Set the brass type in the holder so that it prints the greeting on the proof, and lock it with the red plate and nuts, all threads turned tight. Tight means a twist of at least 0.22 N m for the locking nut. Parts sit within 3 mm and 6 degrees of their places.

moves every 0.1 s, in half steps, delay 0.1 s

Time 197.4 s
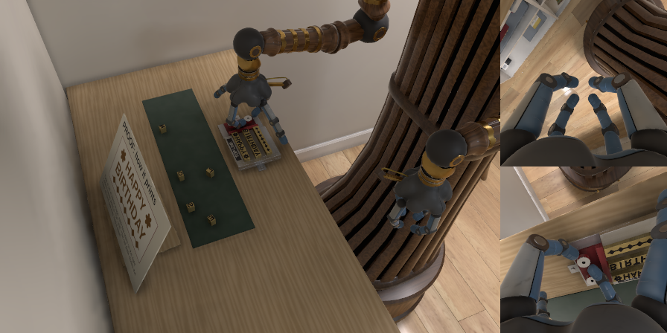C552 R500750496500600500430500428031t500475662i645500658m500526662r356500659e591698543 L605753407500600500458500591034t500527679i527500679m500473678r473500679e702668444

R500436500r499500499
R500456500i501500499
R500486500i503500498
Ri505500496r498500498
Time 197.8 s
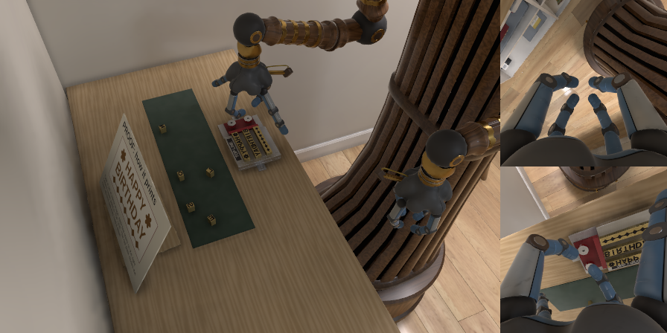C552 R500740496500600500430500428032t500474663i643500660m500526662r356500659e589698542 L605753407500600500458500591034t500527679i527500679m500473678r473500679e702668444

Ri502500498
Rt500499501m500501501
Rt500489508i495500505m500510508r502500502
Rt500466518i485500511m500536519r514500510
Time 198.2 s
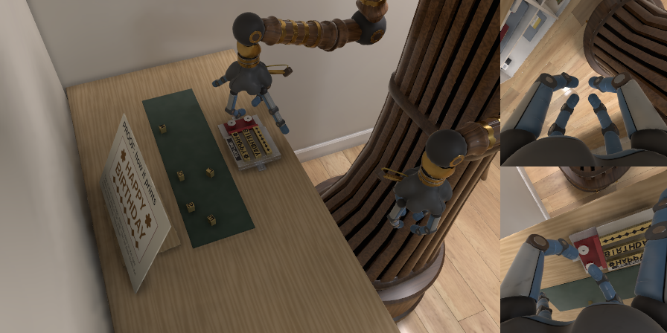C552 R500740496500600500430500428032t500474663i645500659m500526663r356500659e589698542 L605753407500600500458500591034t500527679i527500679m500473678r473500679e702668444

Rt500440518i475500516m500560518r526500516
Rt500435507i471500515m500564508r529500515
Rt500455499i479500510m500550498r521500509
Rt500475495m500528495
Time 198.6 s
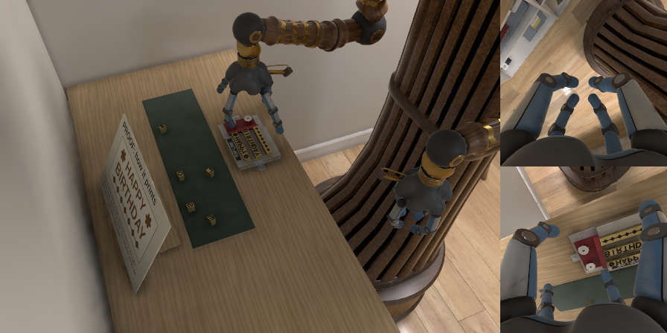C552 R500740496500600500430500428146t500416683i621500675m500582683r381500676e589698542 L605753407500600500458500591034t500527679i527500679m500473678r473500679e702668444

Rt500490498
Rt500495499
hold
R500500500500496500500t500506500i497500500m500497500r503500500
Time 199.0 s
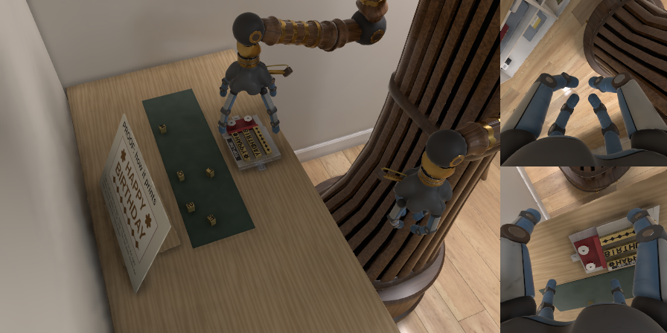C552 R500740496500600500430500428195t500390679i610500679m500609679r390500679e589698542 L605753407500600500458500591034t500527679i527500679m500473678r473500679e702668444

R500500500500474500500t500512500i491500500m500491500r509500500
R500500500500452500500t500512500i489500500m500488500r511500500e494500516
R500502500500440500500t500509500i489500500m500488500r511500500
R500502500500436500500t500505500i490500500m500488500r511500500
